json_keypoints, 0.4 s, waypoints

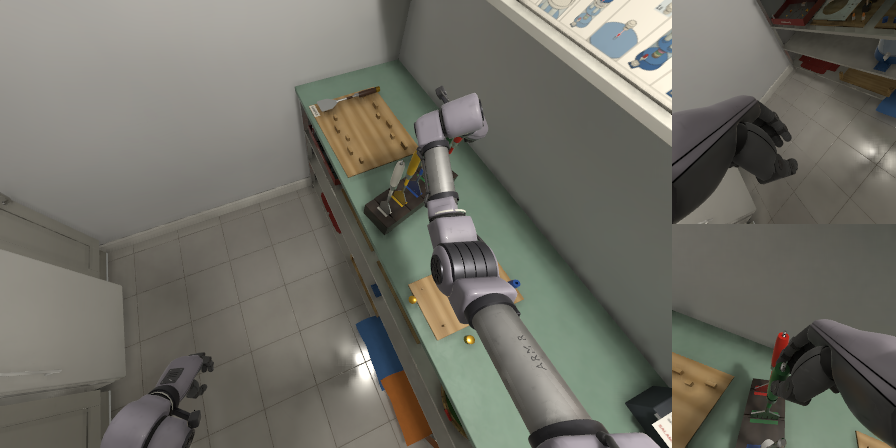R 746 -401 297, 38 6 -92, 28 -96 6, 19, tips 15 29 124, 22 64 125, 5 62 125, -12 43 56, -28 40 51. L 195 337 73, -21 0 -98, -98 4 21, 26, tips 15 -26 124, 22 -68 126, 5 -68 126, -11 -40 66, -27 -38 59. Base. Camera 221 -7 851, 44 -5 -90, -11 -99 0
{"right": {"points": [699.5, -408.1, 407.0, 740.2, -382.3, 295.4, 751.2, -419.5, 297.6], "thumb": [15.1, 28.8, 124.5], "index": [22.0, 63.8, 125.1], "middle": [5.0, 61.5, 125.2], "ring": [-11.7, 42.6, 55.8], "little": [-27.7, 40.1, 50.9]}, "left": {"points": [220.0, 337.6, 189.9, 172.0, 338.0, 77.5, 217.4, 336.2, 67.7], "thumb": [14.6, -26.2, 124.1], "index": [22.3, -67.6, 125.6], "middle": [5.0, -67.7, 125.6], "ring": [-11.3, -39.8, 65.6], "little": [-27.1, -37.8, 59.2]}, "base": [0.0, 0.0, 0.000]}

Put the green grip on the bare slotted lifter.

{"right": {"points": [699.6, -408.8, 405.0, 739.8, -380.8, 293.5, 751.6, -420.9, 295.6], "thumb": [15.2, 26.7, 124.5], "index": [22.0, 64.8, 125.2], "middle": [5.0, 62.6, 125.3], "ring": [-11.6, 42.2, 55.8], "little": [-27.4, 39.7, 51.0]}, "left": {"points": [220.0, 338.3, 189.2, 171.9, 338.7, 76.8, 217.5, 336.9, 67.0], "thumb": [14.6, -26.0, 123.9], "index": [22.5, -67.6, 125.6], "middle": [5.0, -66.8, 125.6], "ring": [-11.5, -39.9, 65.2], "little": [-27.4, -37.9, 58.6]}, "base": [-0.1, -0.2, 0.001]}
